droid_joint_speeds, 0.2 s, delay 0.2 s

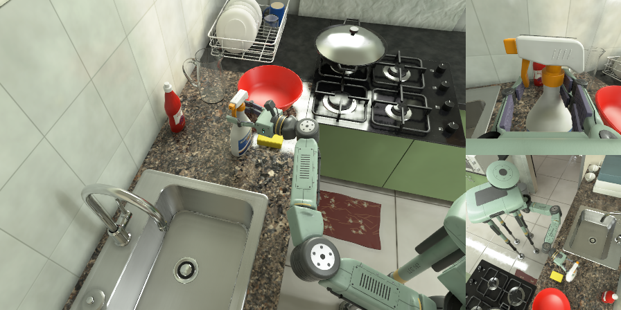R joints 46 106 85 82 -25 -70 99, 364 -780 1029, 49 -86 -12, -87 -50 0, 59. Torso joints 489. Camera 701 -143 1764, -26 -54 -80, -87 49 -4

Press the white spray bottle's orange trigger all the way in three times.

[0.00, 0.01, -0.01, 0.00, -0.01, 0.00, 0.00, 0.43, 0.000]
